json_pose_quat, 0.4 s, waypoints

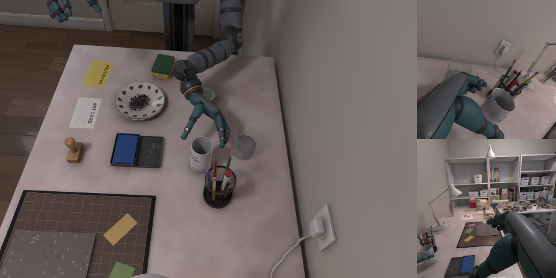R 444 -209 317, 54 55 -63, 84 -36 41, 96, tips 15 -12 123, 21 106 124, 4 106 125, -13 107 122, -28 104 102. L 672 123 90, 90 -16 -41, -17 -98 0, 94, tips 15 8 124, 21 -101 126, 4 -101 126, -13 -101 121, -28 -101 104. Camera 1181 99 821, -57 4 -82, -2 100 6
{"right": {"position": [0.444, -0.209, 0.317], "rotation": [0.052, -0.706, -0.562, -0.427], "gripper": 0.096, "thumb": [0.015, -0.012, 0.123], "index": [0.021, 0.106, 0.124], "middle": [0.004, 0.106, 0.125], "ring": [-0.013, 0.107, 0.122], "little": [-0.028, 0.104, 0.102]}, "left": {"position": [0.672, 0.123, 0.090], "rotation": [0.047, 0.838, -0.074, 0.539], "gripper": 0.094, "thumb": [0.015, 0.008, 0.124], "index": [0.021, -0.101, 0.126], "middle": [0.004, -0.101, 0.126], "ring": [-0.013, -0.101, 0.121], "little": [-0.028, -0.101, 0.104]}}

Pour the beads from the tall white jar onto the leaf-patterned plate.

{"right": {"rotation": [0.051, -0.706, -0.562, -0.427]}, "left": {"position": [0.620, 0.122, 0.147], "middle": [0.004, -0.101, 0.125], "ring": [-0.012, -0.102, 0.121]}}
